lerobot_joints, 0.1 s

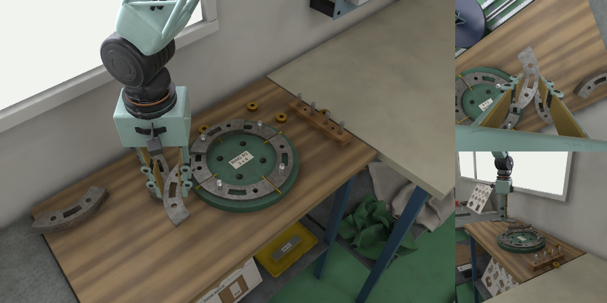R joints 66 42 104 1 33 65, 346 -704 922, 1 0 -100, 75 -66 1, 41. Torso joints 150. Base. Camera 554 -224 1585, -41 -53 -74, -76 65 -5
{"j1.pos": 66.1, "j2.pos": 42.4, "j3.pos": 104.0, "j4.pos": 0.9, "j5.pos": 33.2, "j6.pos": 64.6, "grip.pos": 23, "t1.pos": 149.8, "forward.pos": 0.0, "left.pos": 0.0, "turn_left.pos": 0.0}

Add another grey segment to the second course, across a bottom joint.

{"j1.pos": 68.7, "j2.pos": 41.8, "j3.pos": 105.3, "j4.pos": -0.1, "j5.pos": 33.0, "j6.pos": 45.8, "grip.pos": 1, "t1.pos": 149.9, "forward.pos": -0.1, "left.pos": 0.0, "turn_left.pos": 0.0}
